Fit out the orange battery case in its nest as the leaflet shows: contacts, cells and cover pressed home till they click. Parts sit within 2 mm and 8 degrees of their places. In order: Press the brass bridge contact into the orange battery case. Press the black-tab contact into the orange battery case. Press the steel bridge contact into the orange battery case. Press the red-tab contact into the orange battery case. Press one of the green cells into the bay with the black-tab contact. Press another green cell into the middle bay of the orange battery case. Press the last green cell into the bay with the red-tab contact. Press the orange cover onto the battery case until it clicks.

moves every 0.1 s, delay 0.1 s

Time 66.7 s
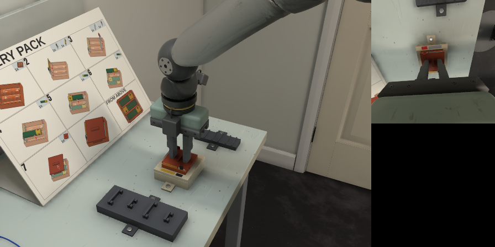C534 R499635415500600500589500455022e558524370

R517459491500500500540
R521458489500500500540
R520463489500500499531
R517474492
R512485494
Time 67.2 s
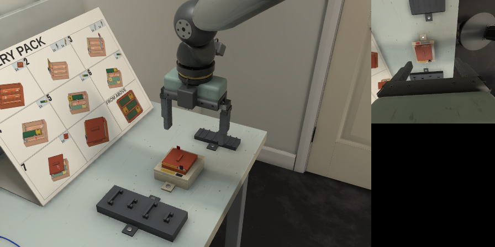C534 R508614410500600501589500455110e574512364

R507496497
R502502498
R500504500
hold
hold
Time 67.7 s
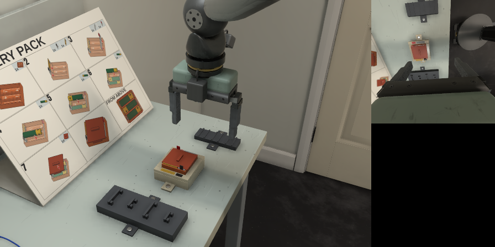C534 R511613409501600500589500455110e576511363

hold
hold
hold
hold
hold
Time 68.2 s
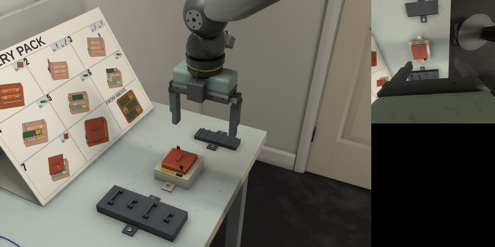C534 R511613409501600500589500455110e576511363

hold
hold
hold
hold
hold
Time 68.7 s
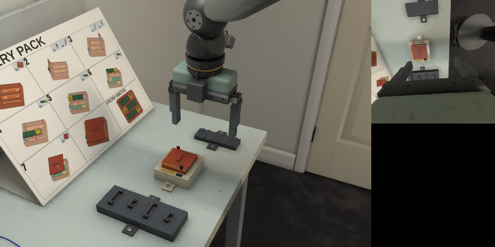C534 R511613409501600500589500455110e576511363

done
